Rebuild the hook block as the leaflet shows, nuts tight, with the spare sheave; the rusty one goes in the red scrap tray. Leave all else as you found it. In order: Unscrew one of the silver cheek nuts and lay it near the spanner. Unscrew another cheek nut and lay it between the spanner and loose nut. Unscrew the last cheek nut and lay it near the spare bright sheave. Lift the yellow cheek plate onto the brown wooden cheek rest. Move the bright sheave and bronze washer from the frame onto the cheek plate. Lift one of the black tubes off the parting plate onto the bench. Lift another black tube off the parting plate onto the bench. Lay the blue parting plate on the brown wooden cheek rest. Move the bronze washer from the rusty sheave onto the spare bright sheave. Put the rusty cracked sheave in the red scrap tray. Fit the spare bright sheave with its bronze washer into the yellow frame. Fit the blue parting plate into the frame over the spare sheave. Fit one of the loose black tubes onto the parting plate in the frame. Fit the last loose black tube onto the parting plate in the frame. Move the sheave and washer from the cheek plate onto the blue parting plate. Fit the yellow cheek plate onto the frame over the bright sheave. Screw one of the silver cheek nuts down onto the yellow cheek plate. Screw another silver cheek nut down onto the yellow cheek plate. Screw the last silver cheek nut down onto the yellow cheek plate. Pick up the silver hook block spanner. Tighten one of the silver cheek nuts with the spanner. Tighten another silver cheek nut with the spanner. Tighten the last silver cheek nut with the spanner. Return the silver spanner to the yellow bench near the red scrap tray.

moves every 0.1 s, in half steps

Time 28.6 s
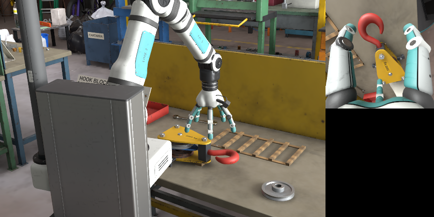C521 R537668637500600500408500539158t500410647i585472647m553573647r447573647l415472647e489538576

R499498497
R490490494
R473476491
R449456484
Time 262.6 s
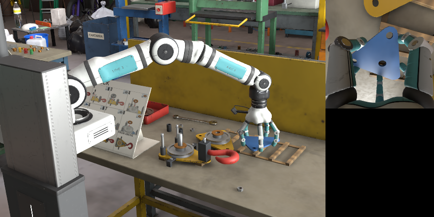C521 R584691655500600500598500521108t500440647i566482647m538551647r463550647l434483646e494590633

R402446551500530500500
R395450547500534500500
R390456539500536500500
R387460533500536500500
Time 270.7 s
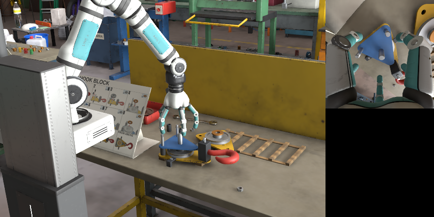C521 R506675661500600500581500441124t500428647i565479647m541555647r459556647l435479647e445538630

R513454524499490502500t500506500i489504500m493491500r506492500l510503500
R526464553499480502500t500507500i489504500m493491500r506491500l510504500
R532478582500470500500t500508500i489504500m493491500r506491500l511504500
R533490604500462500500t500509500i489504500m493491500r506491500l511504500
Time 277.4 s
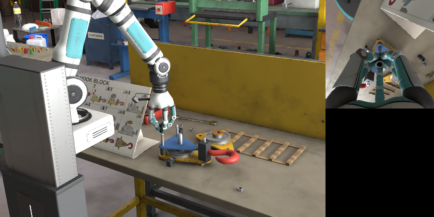C521 R491674655500600500581500558016t500484645i515495645m509513645r491512645l485495645e433533625

hold
hold
hold
R500502500
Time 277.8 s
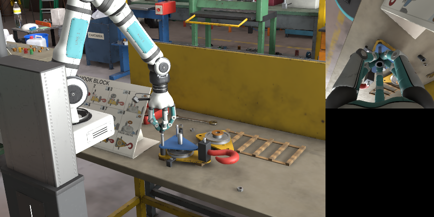C521 R491674655500600500581500558016t500484645i515495645m509513645r491512645l485495645e433533625

R500506500500498500500
R500508500
R500508500
R500508500
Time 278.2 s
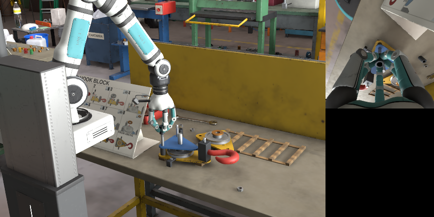C521 R491676655500600500581500559016t500484645i515495645m509513645r491512645l485495645e435534626

R500508500
R498508499
R499508497
R499510497
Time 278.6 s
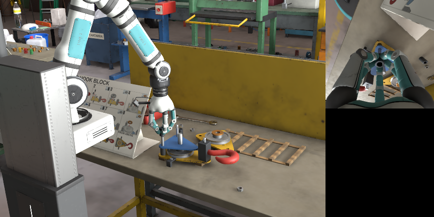C521 R491678655500600500581500559016t500484645i515495645m509513645r491512645l485495645e436534627

R501510498
R500506500
hold
Rt500517490m487481485l522504486
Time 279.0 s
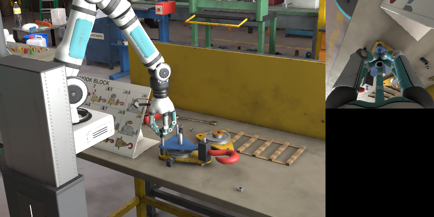C521 R491680656500600500581500559016t500484645i515495645m509513645r491512645l485495645e438535627

hold
hold
R499514497
R499528497
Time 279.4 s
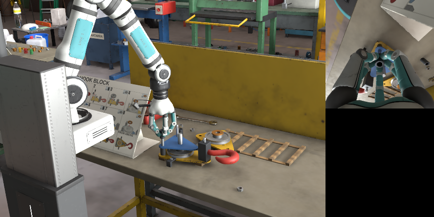C521 R491682655500600500581500559016t500484645i515495645m510513645r490512645l485495645e439535628

R498534499
R500530500
R500524500
R499518497
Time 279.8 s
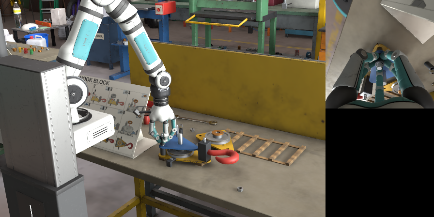C521 R491688656500600500581500559016t500484645i515495645m509513645r490512645l485495645e444538631

hold
R498502499
hold
hold
Rt500513493i482506489m490485490r512486490l517504490
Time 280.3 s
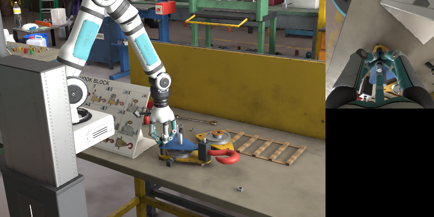C521 R491689656500600500581500559016t500484645i515495645m509513645r490512645l485495645e445538631

Rt500504498i494502497m496495497r504495497l506501497
Rt500499500i501500500m500501500r499500500l499500500
hold
Rm501500499r500500499
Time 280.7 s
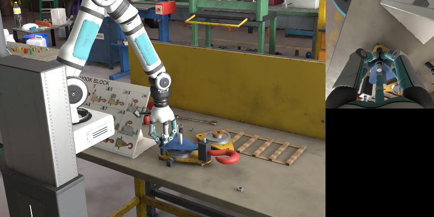C521 R491689656500600500581500559020t500482646i517495646m510515646r489514646l483494646e445538631

Rt500499499i501500499m501500499r500500499l500500499
Rt500497499i503499499m502502499r499502499l498499499
Rt500492500i508497500m505506500r496507500l493497500
Rt500492501i508497501m505507501r495508501l491497501
Rr496506501l493498501
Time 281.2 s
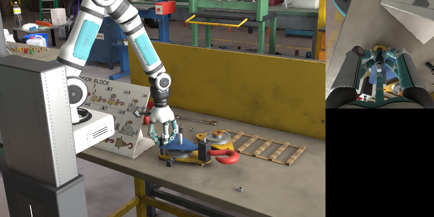C521 R491689656500600500581500559032t500475645i523493645m514519645r486519645l478492645e445538631

Rt500498501i503499501r498503501l497499501
hold
hold
R499478497t500499500i501500500r500501500l499500500
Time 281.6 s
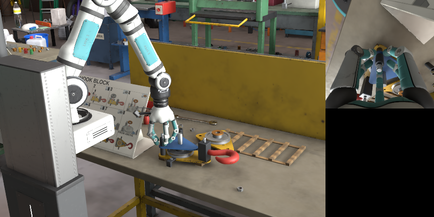C521 R491689656500600500581500559038t500473646i525492646m516522646r484521646l475491646e445538631

R499456497
R499444497
R501442498
R507444500
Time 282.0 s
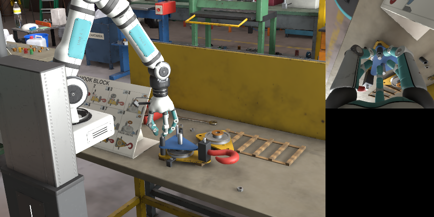C521 R491677655500600500581500559039t500472646i526492646m516522646r484522646l474491646e437534627

R515452502
R545466506
R578482514500498500500
R607498527500496500500
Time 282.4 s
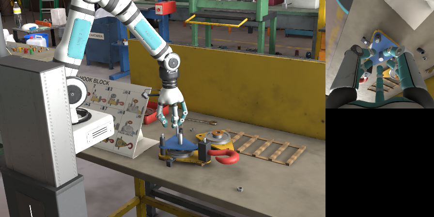C521 R503671658500600500580500560039t500472646i526492646m516522646r484522646l474491646e437534626

R620510541500496500500
R615522562500496500500
R593530582501494498500
R553538602501492498500
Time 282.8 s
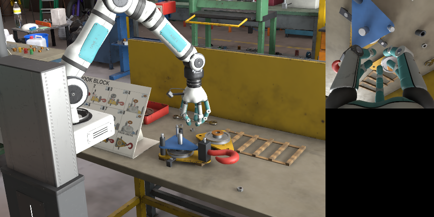C521 R526676673499600500578501563039t500472646i526492646m516522646r484522646l474491646e456545636

R512542617501494498500
R475544620501494498500
R449542616
R437540602502496497500
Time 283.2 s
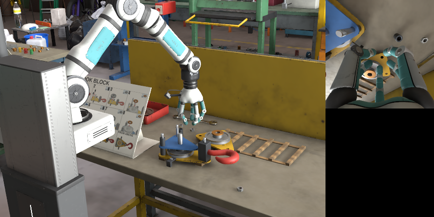C521 R522685695499600499576501565039t500472646i526492646m516522646r484522646l474491646e461554650

R435536585
R449528558503498499500
R468522534502498501500
R485512514
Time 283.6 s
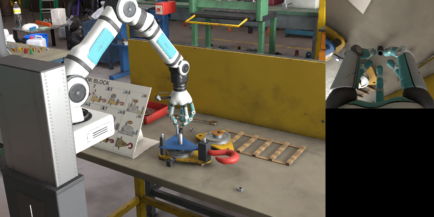C521 R511692709500600500575500567039t500472646i526492646m516522646r484522646l474491646e458557658

hold
hold
hold
hold
R498516499
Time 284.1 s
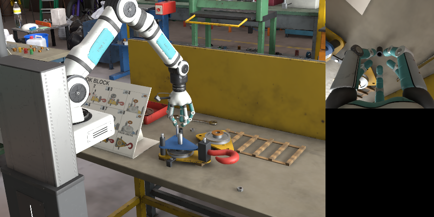C521 R510692709500600500574500567039t500472646i526492646m516522646r484522646l474491646e458558659

R498534499
R498542499
R499538497
R499530497
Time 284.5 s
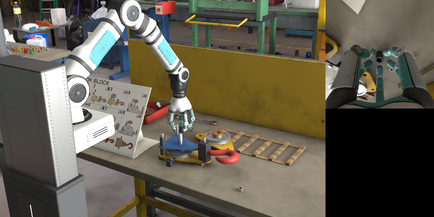C521 R510700709500600500574500567039t500472646i526492646m516522646r484522646l474491646e461562661

R499520497
R498510499
hold
hold
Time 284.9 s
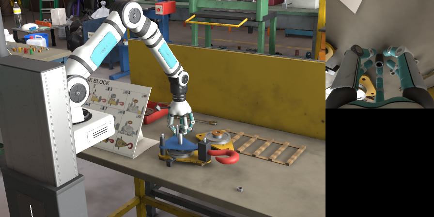C521 R510703709500600500574500567039t500472646i526492646m516522646r484522646l474491646e462564662

R501498498
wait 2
R499498497
hold
Rt500501500i499500500r501499500l501500500
Rt500504500i496501500m498497500r503496500l504501500
Rt500508500i493502500m496494500r505494500l508502500
Rt500510500i490503500m494492500r506492500l510503500
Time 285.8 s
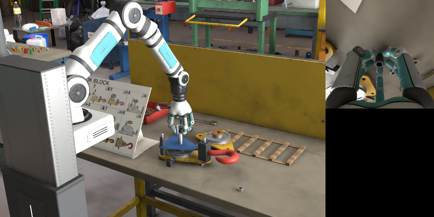C521 R510703709500600500574500567029t500478646i522493646m514518646r487518647l478493647e462564662

Rt500501499i497501499m499498499r502498499l503501499
Rt500507496i489504494m493491494r507490494l511504494
Rt500502500i499501500m499499500r501498500l502501500
Rt500502502i501500502r500500502l499500502
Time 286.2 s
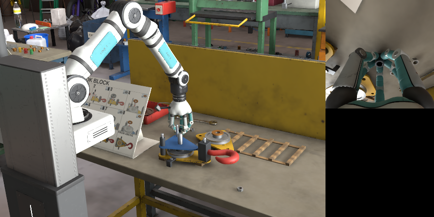C521 R510703709500600500574500567019t500482645i517495645m510514645r490514646l483494646e462564662

Rt500500499i497501498m499499499r502497498l503501498
Rt500507494i486504491m492490492r509487490l514505490
Rt500514490i478507485m487482486r514480483l522507485
Rm488484487l520507486
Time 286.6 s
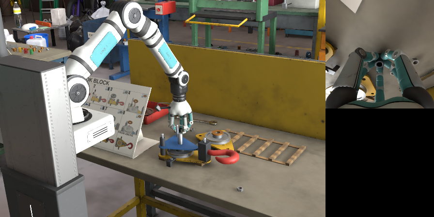C521 R510703709500600500574500567015t500483644i516495644m509512643r492512644l485494644e462564662

Rm489485489r512482486
Rm489486489l519508487
Ri480506487
Rt500514492l519508488
hold
R499494497
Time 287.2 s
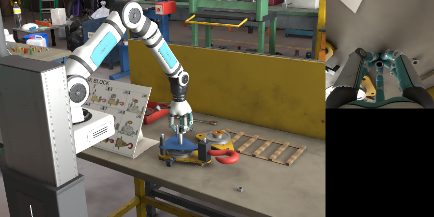C521 R510703709500600500574500567015t500483644i516495644m509512643r492512644l485494644e462564662

R499478497
R502460497
R515444483
R529436466500502500500
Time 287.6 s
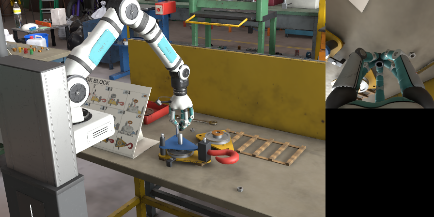C521 R512694707500600500575500567015t500483644i516495644m509512643r492512644l485494644e460560659

R545432441500506500500
R548432417500508500500
R523436404500508500500i480505488m490486490r512481486l518508488
R488444404499508502500
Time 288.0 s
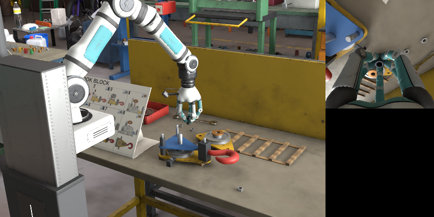C521 R519681690500600501578499562015t500483644i516495644m509512643r492512644l485494644e458551647

R456456418499508502500
R439466435500508500500
R442478456
R457486474t500514491r512481484
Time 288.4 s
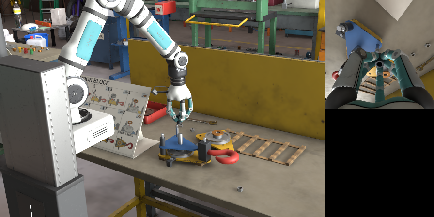C521 R508674677500600501581499559015t500483644i516495644m509512643r492512644l485495644e448541637

R477494488497502501500
hold
R499500497499500502500
hold
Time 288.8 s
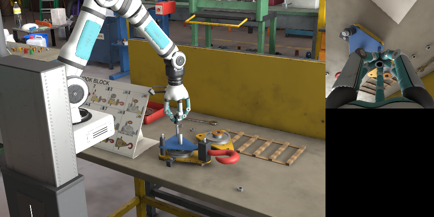C521 R506674677500600500581500559015t500483644i516495644m509512643r492512644l485495644e446540636

hold
hold
R498500499
R499504497
R499506497t500515491m490487491r511480484l517508489
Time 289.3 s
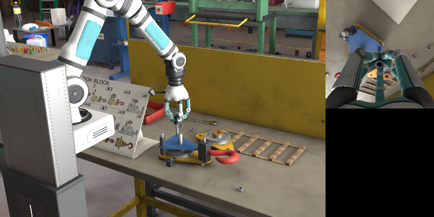C521 R506675677500600500581500559015t500483644i516495644m509512643r492512644l485495644e446540637

R499508497
R499508497
R499508497
R501508498
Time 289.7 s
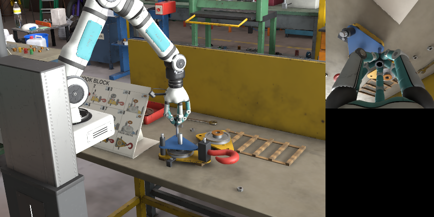C521 R506677676500600500581500559015t500483644i516495644m509512644r492512644l485495644e447541637

R501510498
R498510499
R498508499
R499504497
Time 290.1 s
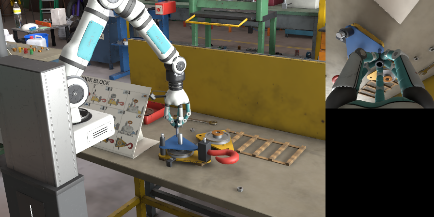C521 R506679677500600500581500559015t500483644i516495644m509512644r492512644l485495644e449542638

R499502497
hold
Rt500516490i480504488r511479483l516508490
hold
R498506499
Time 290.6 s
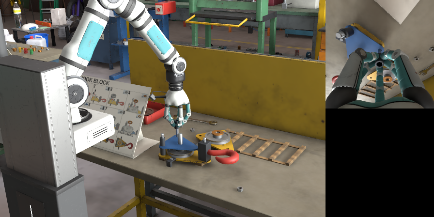C521 R506680676500600500581500559015t500483644i516495644m509512644r492512644l485495644e449542638

R498518499
R498528499
R499532497
R499528497
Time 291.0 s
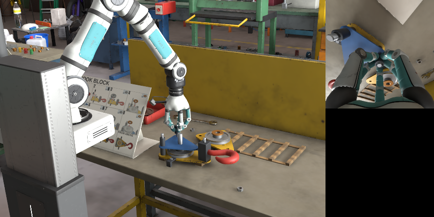C521 R506686676500600500581500559015t500483644i515495644m509512644r491512644l485495644e452544640

R498522499
R498514499
hold
hold
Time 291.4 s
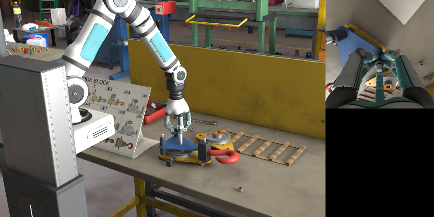C521 R506689676500600500581500559015t500483644i515495644m509512644r491512644l485495645e454546642

hold
Rt500508495i490502495m495494496r507488492l509504495
Rt500499500i499500500m500499500r500499500l501500500
Ri501500500m500501500r500501500l499500500
hold
Rt500500499i500500499m500500499r500500499l499500499
Rt500499499i501499499m501500499
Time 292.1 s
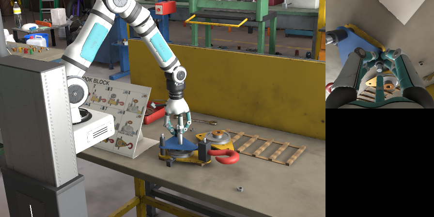C521 R506689676500600500581500559019t500481644i517495645m510514644r490514645l483494645e454546642

Rt500496500i504498500m503503500r498502500l496499500
Rt500496500r497503499l496499500
Rt500498500i503499500l497499500
Rt500498501i503499501m502503501r497504501l497499501
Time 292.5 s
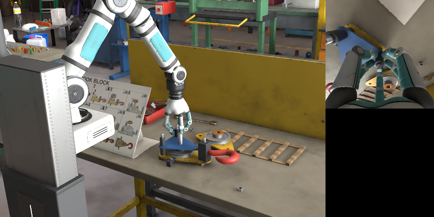C521 R506689676500600500581500559026t500478644i521493645m512516644r488516644l479493645e454546642

Rt500497502i504499501m502504501r497504502l496499501
Rm503504501r497504502
Rt500497501i503499501m502503501l497499501
Rt500498501m501502501r499502501
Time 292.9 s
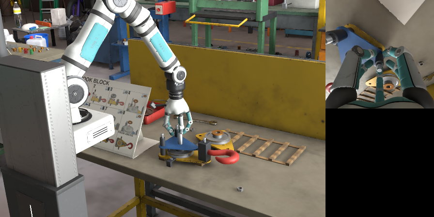C521 R506689677500600500581500559035t500474646i525492646m515521645r485521646l475492646e454546642

Rm501501501
R499488497t500495501i505499501m503504501r497504501l495499501
R499470497t500492500i508498500m505507500r495506500l492498500
R498454499t500489500i510497500m506509500r494509500l490497500
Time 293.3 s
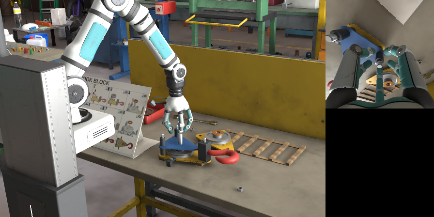C521 R506685676500600500581500559047t500468647i530491646m518525646r482525646l470490646e452544641

R498448499t500489500i511496500m507510500r493510500l489496500
R503446499t500489500i512496500m507510500r493510500l488496500
R505444499500502500500t500489500i512496500m507510500r493510500l488496500
R521454503500506500500t500489500i512496500m507510500r493510500l488496500
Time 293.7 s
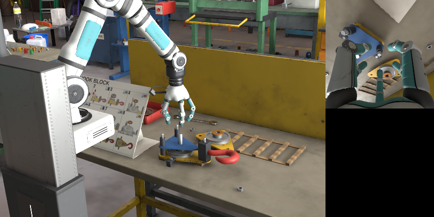C521 R507673677500600500582500558075t500454647i543486646m526537646r474537647l457486646e446540637

R548470510500512500500t500489500i511496500m507510500r493510500l489496500
R577492516500518500500t500489500i511496500m507510500r493510500l489497500
R599512522500526500500t500489500i511496500m507510500r493510500l489497500
R609530524500528500500t500489500i512496500m507510500r493509500l488497500
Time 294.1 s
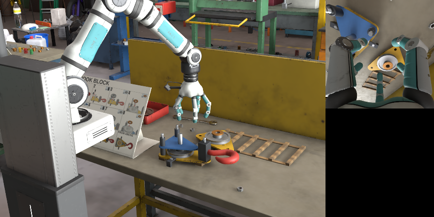C521 R525673681500600500590500544103t500440647i556482647m535548646r465548647l444482647e454545639

R611540525500528500500t500488500i512496500m507509500r493509500l488496500
R603546522501526498500t500489500i511497500m507509500r493509500l489496500
R588548520501524498500t500493500i507498500
R564542513501518498500
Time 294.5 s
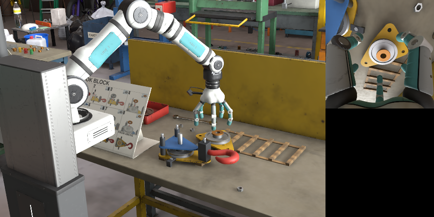C521 R546683686499600500596501527127t500429647i568478647m542558647r458558647l432478647e471561646

R540534508501510498500m501501500
R519522504502504497500
R506510501
hold
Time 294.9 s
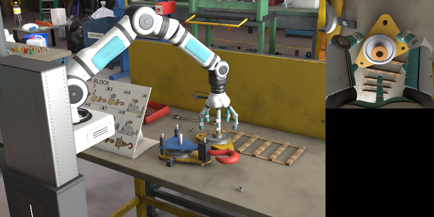C521 R550688687500600501597500524128t500428647i568478647m542558647r458558647l431478647e475567647

hold
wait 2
R498518499
R498540499498502499500
R498550499
